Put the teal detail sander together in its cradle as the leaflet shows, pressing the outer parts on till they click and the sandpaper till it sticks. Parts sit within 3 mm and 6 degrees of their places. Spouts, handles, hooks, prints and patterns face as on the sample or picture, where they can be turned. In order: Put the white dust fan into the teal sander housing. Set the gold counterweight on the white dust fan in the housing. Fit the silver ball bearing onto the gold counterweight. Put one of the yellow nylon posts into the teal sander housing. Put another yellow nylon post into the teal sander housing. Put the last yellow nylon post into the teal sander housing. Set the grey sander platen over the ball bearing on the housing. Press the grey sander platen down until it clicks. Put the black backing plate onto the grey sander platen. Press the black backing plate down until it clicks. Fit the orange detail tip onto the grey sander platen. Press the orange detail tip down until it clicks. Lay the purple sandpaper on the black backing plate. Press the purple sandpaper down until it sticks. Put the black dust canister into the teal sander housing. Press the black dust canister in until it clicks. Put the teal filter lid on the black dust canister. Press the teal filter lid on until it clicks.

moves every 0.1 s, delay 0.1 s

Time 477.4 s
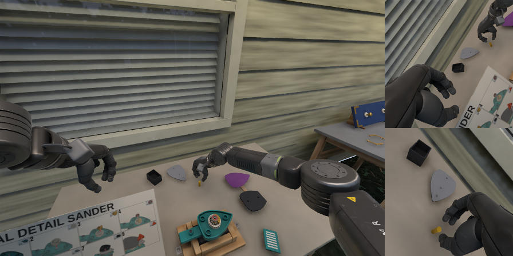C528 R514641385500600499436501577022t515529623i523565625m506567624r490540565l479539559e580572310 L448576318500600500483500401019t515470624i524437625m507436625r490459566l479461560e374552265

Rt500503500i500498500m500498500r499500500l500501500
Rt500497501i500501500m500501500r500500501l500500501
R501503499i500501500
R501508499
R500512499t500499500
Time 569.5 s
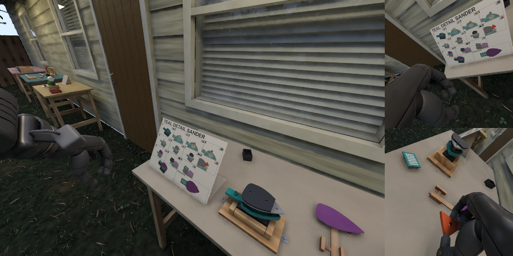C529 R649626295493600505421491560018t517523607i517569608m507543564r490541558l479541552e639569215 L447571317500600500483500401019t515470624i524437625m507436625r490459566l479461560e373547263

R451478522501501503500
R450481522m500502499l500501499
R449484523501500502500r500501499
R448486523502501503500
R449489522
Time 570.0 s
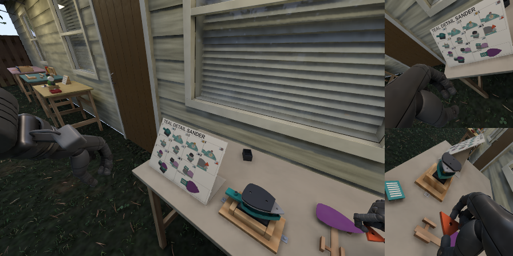C529 R623616307489599507422487561019t517523607i517569608m507545563r490542556l478542551e639568215 L447571317500600500483500401019t515470624i524437625m507436625r490459566l479461560e373547263

R448491523501500502500
R448493523501500503500e502498522
R447495523501501503500e502499525
R448498523502501502500
R448500522502500502500
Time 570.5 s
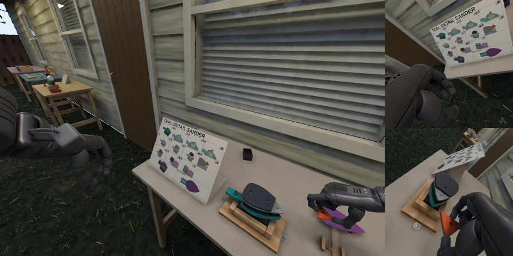C529 R597612318485599509423483562019t517523607i517569608m507545563r490542556l478542551e640566225 L447570316500600500483500401019t515470624i524437625m507436625r490459566l479461560e374547263

R449503522501500502500
R457507519501501502500
R468512514
R482512507
R493506502501500501500
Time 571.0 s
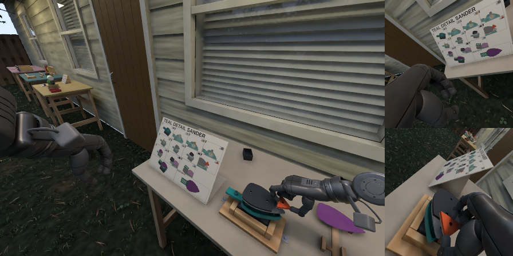C529 R575616327483598510424480562019t517523607i517569608m507545563r490542556l478542551e640563241 L448570316500600500483500401019t515470624i524437625m507436625r490459566l479461560e374547263

hold
hold
hold
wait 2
R501500500
hold
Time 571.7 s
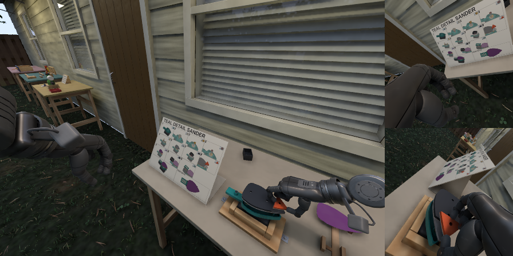C529 R574617328482598511424479562019t517523607i517569608m507545563r490542556l478542551e640563243 L447570316500600500483500401019t515470624i524437625m507436625r490459566l479461560e374547263

hold
R500499500
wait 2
R500502500500501498500e499492502 Le499495497
R500504499499501497500
R500504499
R500506499499500498500
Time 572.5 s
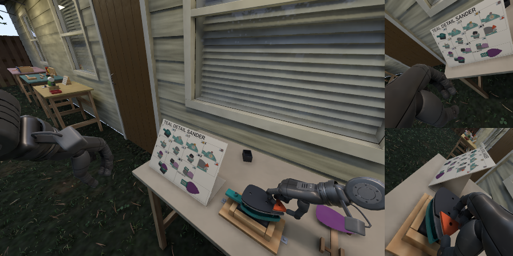C529 R575620329484598511424481562019t517523607i517569608m507545563r490542556l478542551e640563244 L447572317500600500483500401019t515470624i524437625m507436625r490459566l479461560e373548263

R499504500500500499500
R499504500
hold
hold
Rt500504498i501494499r500501500
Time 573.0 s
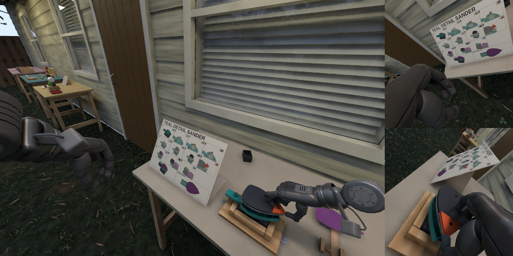C529 R575622328486598510424482563019t517523607i517569608m507545563r490542556l478542551e640564245 L447572317500600500483500401019t515470624i524437625m507436625r490459566l479461560e374548263

Rt500501499i500498499r500501500
Rt500499500i500501500r500499500
Rt500498500r500499500
Rt500497500i500502500
Ri500503500
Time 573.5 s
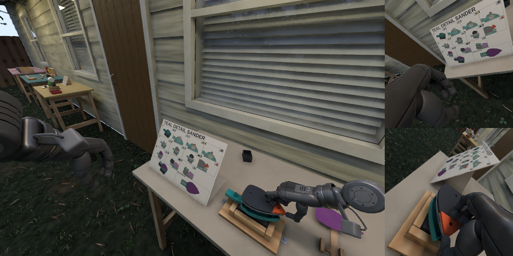C529 R575622328486598510424482563021t517521607i517569608m507545563r490542556l478542551e640564245 L447572317500600500483500401019t515470624i524437625m507436625r490459566l479461560e373548263

Rt498495500i499508500m500499502r500500501l500499501
Rt499496500i499508500m500499505r500498503
Rt500498500i499506500m500500506r500499506l501498505
Ri499501500m500500506l501499504
Rm500500506r500500503
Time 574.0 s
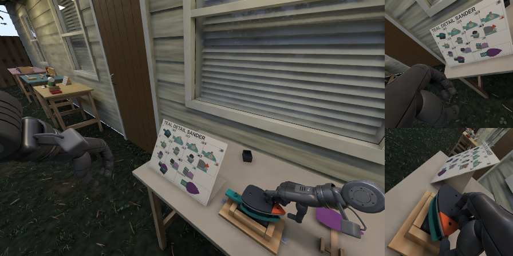C529 R575623328486598510424483563030t516517607i516578607m507545568r490540561l479540554e640564245 L447572317500600500483500401019t515470624i524437625m507436625r490459566l479461560e373548263

Rm500499505r500500502l501499503
Ri500499500r500500502
Rr500500502l500499503
Rr500500502
Rr500500502
R499494501e499492502 Le499494497
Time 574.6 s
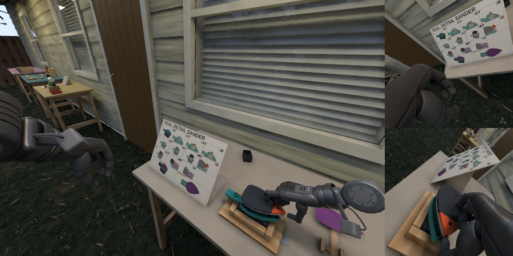C529 R575623328486598510424483563028t516517607i516577607m507544574r490540565l479539559e640564245 L447572317500600500483500401019t515470624i524437625m507436625r490459566l479461560e373548263

R497484502500500499500
R489477508500500498500
R476479517499500498500
R470482524499500498500
R472486523499500498500
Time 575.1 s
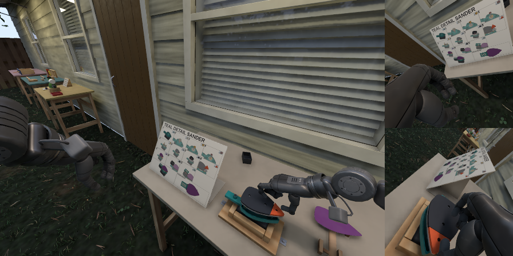C529 R569617334488599509424485563028t516517607i516577607m507544574r490540566l479539559e638562251 L447574318500600500483500401019t515470624i524437625m507436625r490459566l479461560e373548264

R481491515
hold
R499498500
hold
hold
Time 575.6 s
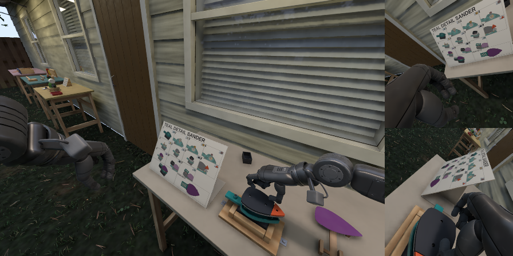C529 R563614339489599509423486563028t516517607i516577607m507544574r490540566l479539559e635560261 L447574318500600500483500401019t515470624i524437625m507436625r490459566l479461560e373548263

hold
Rt500498504i500503506m499500505
Rt501491512i501512514m499502521
Rt501481516i503522516m498523542
Rt497475512i505524510m500555545
Rt499481505i505512504m501553529
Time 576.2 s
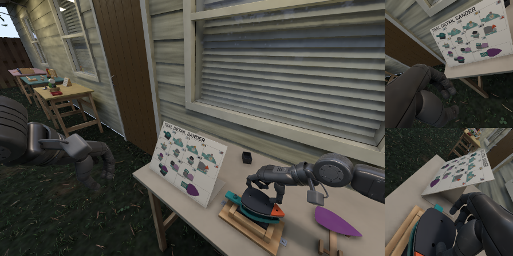C529 R563614339489599509423486563046t517508619i517590622m505547597r490540566l479539559e635560261 L447574318500600500483500401019t515470624i524437625m507436625r490459566l479461560e373548263

Rt499490500i505503501m502535509
Rt500496499i503502500m501518500
hold
hold
R500504500t500501500m500501499e499496501 Le499496498
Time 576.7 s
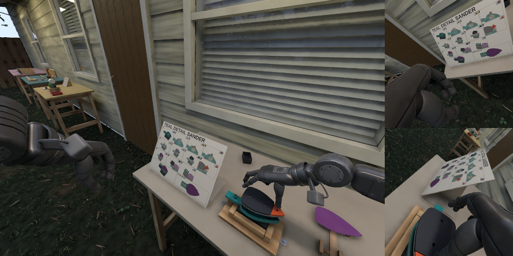C529 R563614339489599509423486563096t515488623i523604625m506605626r490540566l479539559e635560261 L447574318500600500483500401019t515470624i524437625m507436625r490459566l479461560e373548263

R500509499t500501500
R500511499i501501500
R501513498
R501511499i500501500
R501514499
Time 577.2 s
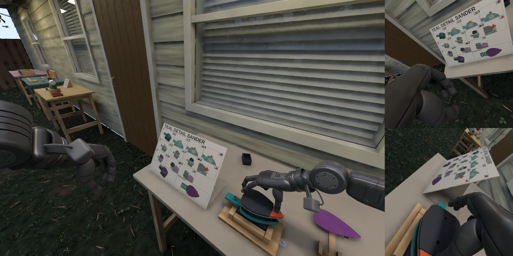C528 R563620339489599509423486563096t515488623i524605625m506606625r490540566l479539559e635562262 L447576319500600500483500401019t515470624i524437625m507436625r490459566l479461560e373549263

R502518498
R503520498
R503520498t500506502
R502501502500500500500t500511503i500499500m500497500
Rt500513504
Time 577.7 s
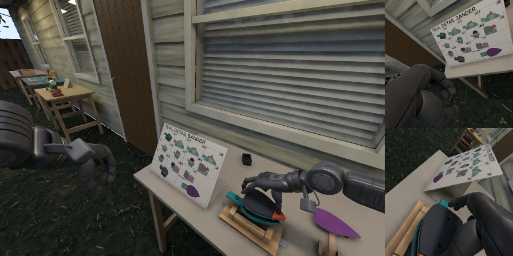C528 R564621340492599508423489563096t515483621i523604625m506606625r490540566l479539559e636562264 L448576319500600500483500401019t515470624i524437625m507436625r490459566l479461560e374549264

Rt500511503
hold
hold
R499502498502499504500
R499499497503499506500t500503500i501507498m500503500
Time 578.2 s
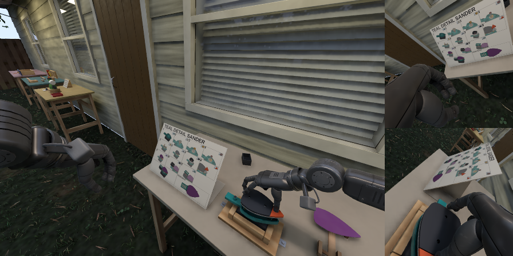C528 R563620340493599507423490564095t515491624i523599626m506603625r490540566l479539559e635562264 L447576319500600500483500401019t515470624i524437625m507436625r490459566l479461560e373549264

R499493498
R499488499t501502500m500502500
R499489500t501498500
Rt501495500
hold
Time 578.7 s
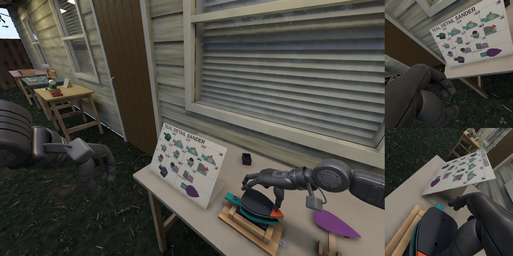C528 R563617339488599510423485562096t515493624i524605624m506606625r490540566l479539559e635562261 L447576319500600500483500401019t515470624i524437625m507436625r490459566l479461560e373549263

hold
hold
R506494495499504499500t499506501i500494501m500494500
R514488491497509497500t499511501i500489501m500488500
R522484489496513496500t500514501i500488501m500487501
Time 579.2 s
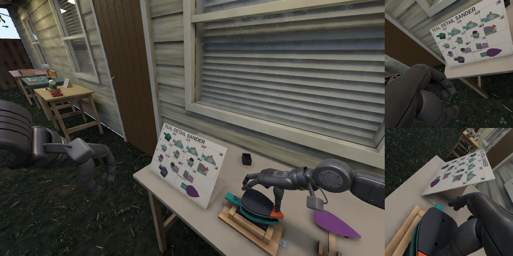C528 R564616338488599509425485564096t515490624i524604625m506604625r490540566l479539559e636562259 L447576319500600500483500401019t515470624i524437625m507436625r490459566l479461560e373549263

R529485490495516495500i500489500m500487500
R535487492493518495500i500489500m500488500
R538490494492518495500i500490500m500488500
R540493497492518495500t499501498i500489500m500488500
R540496499492518495500t500507499i500489500m500488500
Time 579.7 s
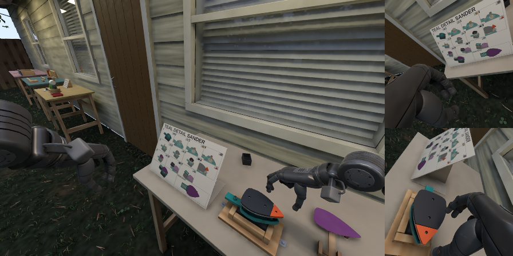C528 R579610334498600501445498584065t515505625i524585626m506584625r490540566l479539559e639561250 L447576319500600500483500401019t515470624i524437625m507436625r490459566l479461560e373549264

R541499501492518496500t500510500i500488500m500488500
R541502502492518496500t500511500i500487500m500489500
R541505503491518497500t500511500i500494500m500495500
R541506505491518497500t500511500i500495500m500497500
R540508506491518498500t500511500e500497505
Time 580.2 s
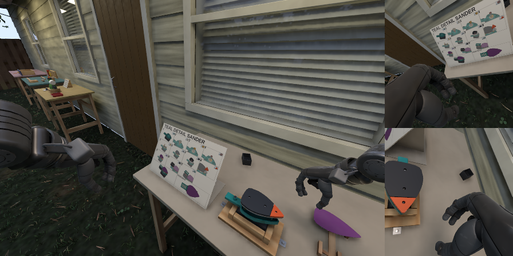C528 R601610333502599486475514596035t515517625i524567626m506567625r490540566l479539559e639561246 L447576319500600500483500401019t515470624i524437625m507436625r490459566l479461560e373549264

R540510507491519499500t500502499i500496499m500497499e499496508
R539513508491519499500t500506498i499495498m500495498r500500498l500501499e499497511
R538516508491518499500t500501500i500500499m500499500r499500500l500500501e498499514
R537518509492518500500t500507500i500499500m500499500l500501500e496499516
R535520510492518501500t501511498i500497500m500497499r500500498l501501498
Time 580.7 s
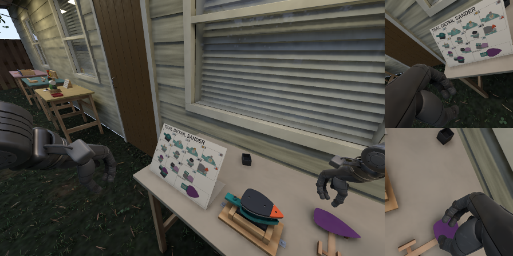C528 R622616336496595470507530595021t515527623i523562624m506563624r490540565l478539559e638560251 L447576319500600500483500401019t515470624i524437625m507436625r490459566l479461560e373549263

R533523511492518501500t501515496i499493499m500494498
R531526511491518502500t499497501i500503501m500503501r500500501l500500501
R529529512492518502500r500500502l500500502
R526531512492518503500
R523534513493518503500r500500501l500499501
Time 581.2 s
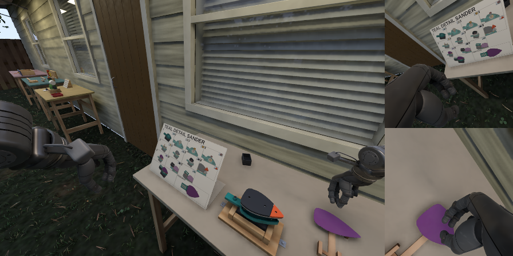C528 R638629341481589459535545582017t515532624i523563625m506564625r490540565l479540559e634562263 L447576319500600500483500401019t515470624i524437625m507436625r490459566l479461560e373549263

R519534513493517504500
R514531510495514503500
R508523506497510502500
R504512502499505500500
hold
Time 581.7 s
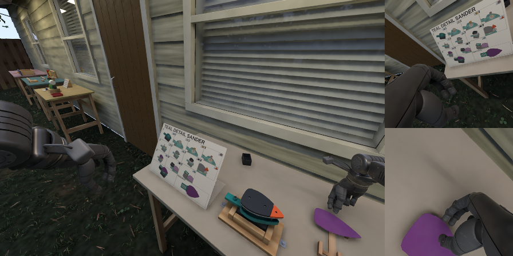C528 R646645347464583457551556565022t515528625i524565626m506565625r490540566l478539560e624571280 L447576319500600500483500401019t515470624i524437625m507436625r490459566l479461560e373549263

R500498499
hold
hold
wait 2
R499498499
hold
